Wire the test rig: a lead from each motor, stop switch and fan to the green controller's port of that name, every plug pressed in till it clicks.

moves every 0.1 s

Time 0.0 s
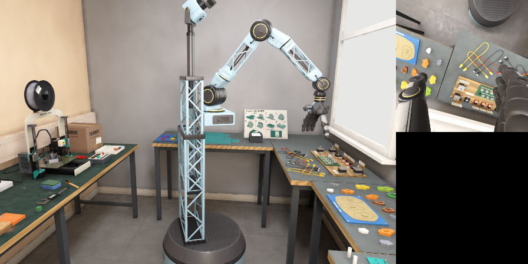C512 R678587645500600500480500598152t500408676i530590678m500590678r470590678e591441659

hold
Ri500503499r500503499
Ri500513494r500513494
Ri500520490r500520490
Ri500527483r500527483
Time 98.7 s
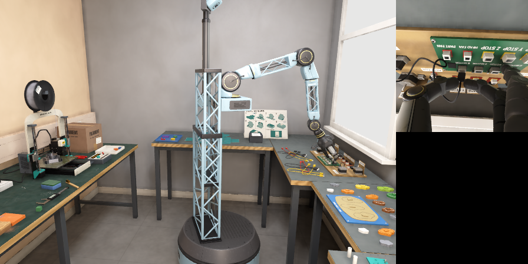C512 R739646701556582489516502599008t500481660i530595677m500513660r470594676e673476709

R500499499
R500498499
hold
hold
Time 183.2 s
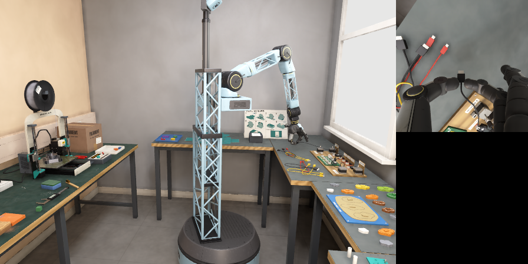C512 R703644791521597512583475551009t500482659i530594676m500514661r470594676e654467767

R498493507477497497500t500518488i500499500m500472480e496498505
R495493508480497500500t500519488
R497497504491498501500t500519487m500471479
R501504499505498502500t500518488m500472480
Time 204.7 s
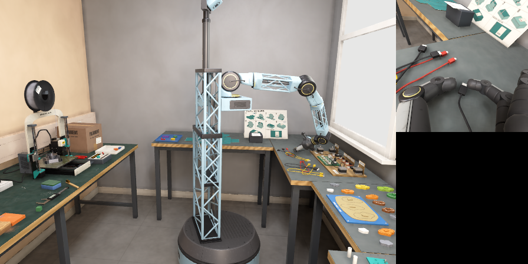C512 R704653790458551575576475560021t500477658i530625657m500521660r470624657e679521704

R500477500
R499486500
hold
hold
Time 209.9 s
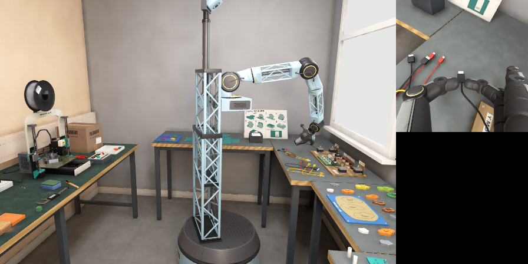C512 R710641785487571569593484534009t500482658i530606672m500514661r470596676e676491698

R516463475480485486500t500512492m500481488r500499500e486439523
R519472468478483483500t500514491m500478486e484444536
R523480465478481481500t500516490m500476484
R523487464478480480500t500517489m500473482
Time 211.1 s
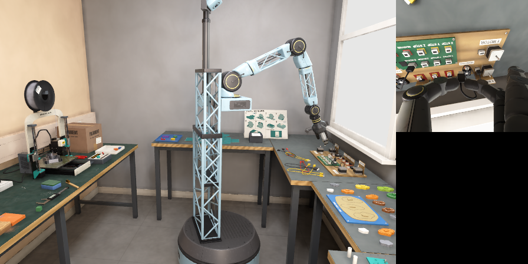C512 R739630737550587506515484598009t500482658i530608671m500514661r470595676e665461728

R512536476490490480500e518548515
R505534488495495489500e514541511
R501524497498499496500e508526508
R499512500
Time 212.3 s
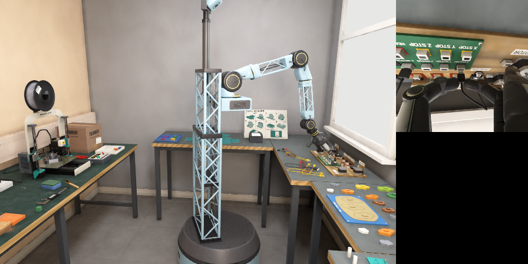C512 R742646731565576505503491600009t500482658i530603673m500514661r470593677e672479732

R500500500
Ri500505496r500502499
hold
R500500500501500500500
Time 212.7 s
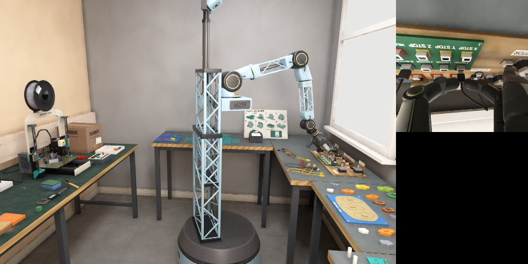C512 R742646731565576505503491600009t500482658i530602674m500514661r470594677e672480732

R500500500502499499500
R500501499
R499502499501499499500
R499503500
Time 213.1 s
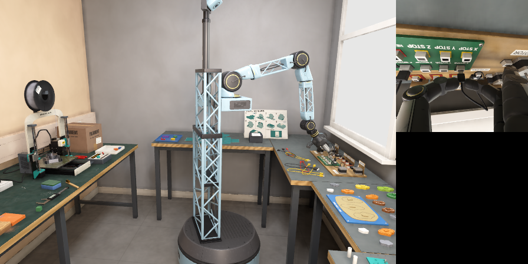C512 R742646731566575507502489599009t500482658i530601674m500514661r470594677e672480729

R500503500
R500503500
Rt500511493m500482489
Rt500513492m500479487
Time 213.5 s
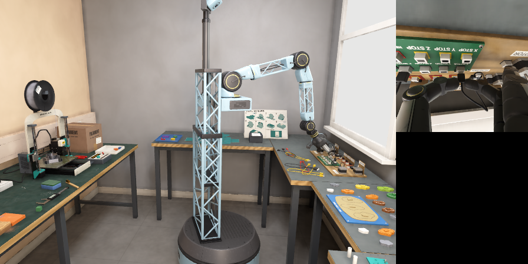C512 R742647731566575507502489599009t500482658i530601674m500515661r470594677e673481729

Rt500515491m500477485
Rt500516490m500474483
R500503500t500519488m500470479
R500504500
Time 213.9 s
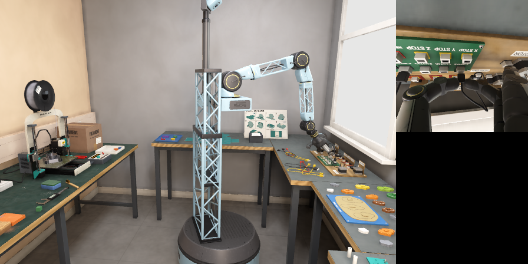C512 R742647731566575507502489599009t500482658i530601674m500515661r470594677e673481729

R500505500500500503500
R500505500501500507500
R500504500501500509500
R501504500501500510500
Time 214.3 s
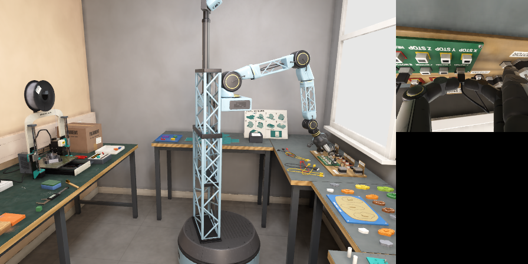C512 R742647731559580508503488599009t500482658i530601674m500515661r470594677e673479726

R501505500501500508500
R500508500501500505500
R499510500
R498512500
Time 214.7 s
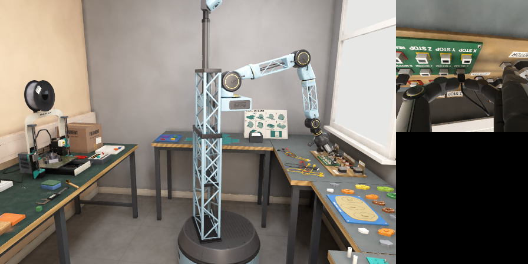C512 R742648731555583509504488599009t500482658i530601674m500515661r470594677e673478723

R499511500
R500508500
hold
hold
R500503500t500510495i500503498m500483491
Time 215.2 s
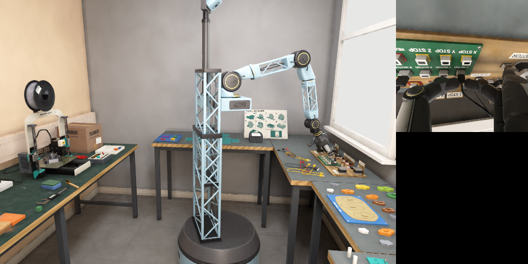C512 R742648731555583509503488599009t500482658i530601674m500515661r470594677e673479723

R500498500t500500499i500501500m500499500
Rt500499500m500501500
R500496499
R496487497t500498500m500502500
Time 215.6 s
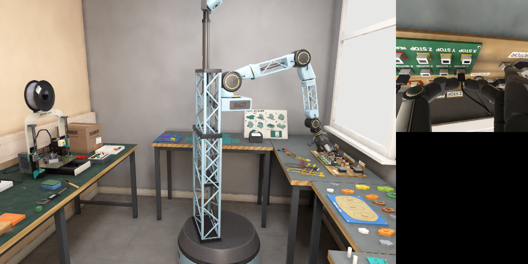C512 R742647731554584509504488599010t500482658i530602674m500516661r470594677e673478723

R490477492m500502500r500502499
R483470483499502502500i500512492m500503499r500516492
R478471477497505504500m500501499r500517491e487467498
R479480491496507505500t500498500i500516488m500503499r500520487e487474517
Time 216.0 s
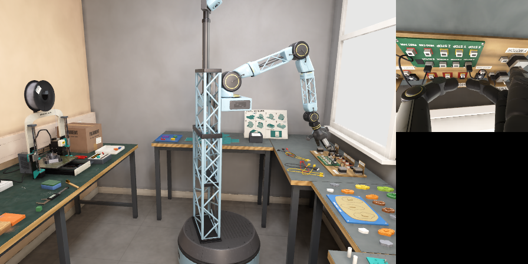C512 R734635723552585504509490599014t500480658i530612668m500518660r470609669e668465721

R481492508495508506500i500513490m500502500r500515488e488486542
R484497518495509507500i500510492r500512491
R484498519494510507500i500506495r500507494
R483497518494510507500
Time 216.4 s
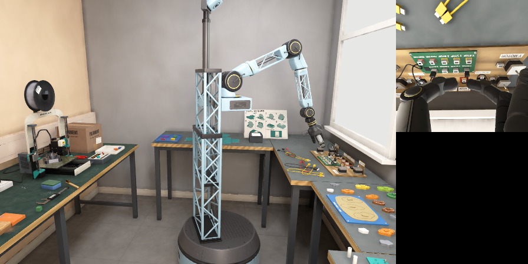C512 R727634729543590492522499598017t500479658i530624658m500519660r470623658e663461741

R483498519495511507500
R484500520495511507500i500501499r500501499
R484501519495511507500
R483501520496512507500
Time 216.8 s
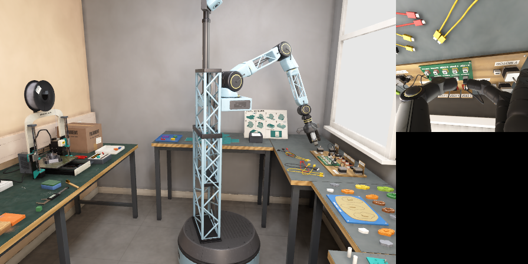C512 R719633737532593480537507593017t500479658i530624658m500519660r470624657e653463766

R481502522496513507500
R473503530498517510500e470517554
R464504539500523513500e473515544
R460504541506525514500i500502498e487503518
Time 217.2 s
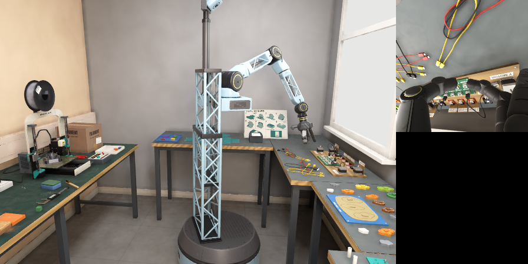C512 R706635750511596473559516579017t500479658i530623658m500519660r470624657e642469786

R459504540513523514500e505491488
R462504536521520514500e519483465
R464504533526518513500e526483453
R467504530528515512500e531488445
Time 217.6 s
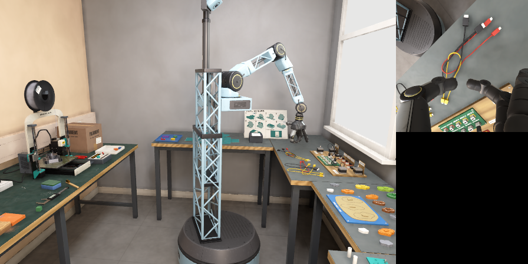C512 R689637766488599502578508563018t500479658i530623659m500519660r470624657e646464777

R471505528529512511500e532496444
R472506526530511510500e532508448
R471509526532510509500e531521457
R472515525532509509500e533536462
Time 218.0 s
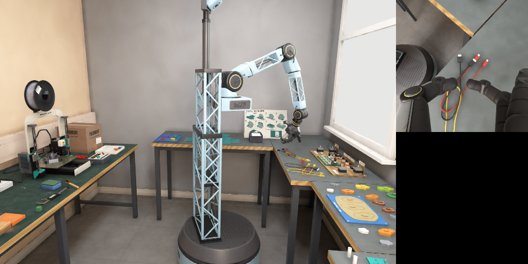C512 R676639778478587545586495551018t500479658i530623659m500519660r470624657e658466758

R476522522531507508500e536549457
R484528514524505506500e534552452
R493529506515504503500e526547459
R498520502508502501500
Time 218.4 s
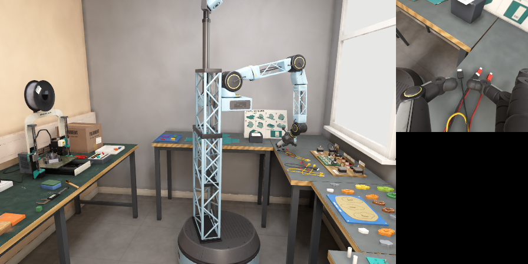C512 R670650784476569569590488543018t500479658i530623659m500519660r470624657e671485742

R499509501
R500502500501501500500
hold
hold
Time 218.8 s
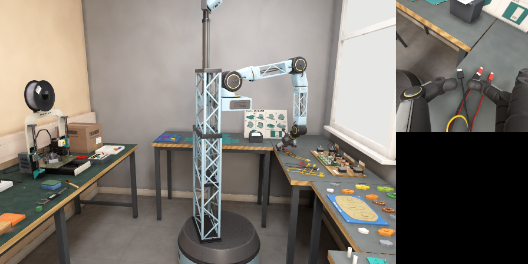C512 R670651784477567570590488542018t500479658i530623659m500519660r470624657e673489740

R499505503500496500500
R498512508500490500500
R499517509500490500500
R499516507
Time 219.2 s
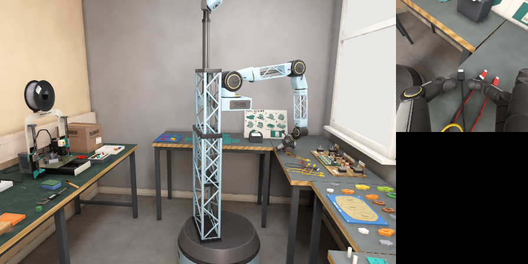C512 R669656787469567567585488551018t500479658i530623659m500519660r470624657e673494744

R498510504500499500500
R498504503
R498501503
R498501503
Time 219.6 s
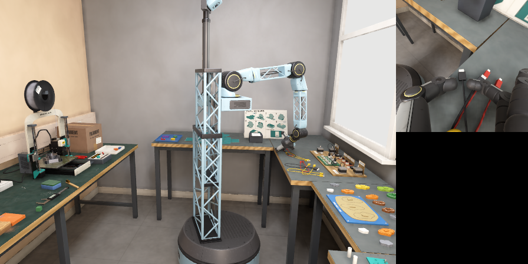C512 R668658788469567567585488552017t500479657i530623659m500519660r470624657e673496744

hold
Rt500499501
hold
Rm500500499
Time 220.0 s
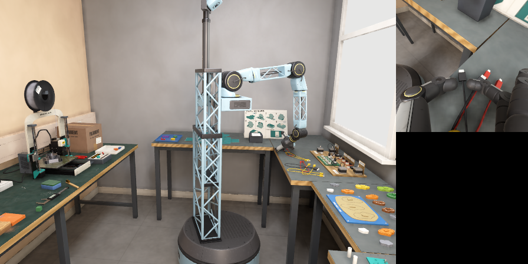C512 R668658788469567567585488551017t500479657i530623659m500519660r470624657e673496745

Ri500502498m500499499
Rt500503501m500496500
Rt500504501
Rm500496500
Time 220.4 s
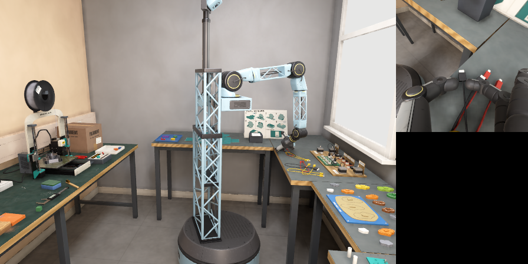C512 R668658788469567567585488552011t500482658i530622660m500516660r470624657e673496745

Rt500504500m500495500
R499501500t500504500m500495500
Rm500495500
Rt500504500m500495500
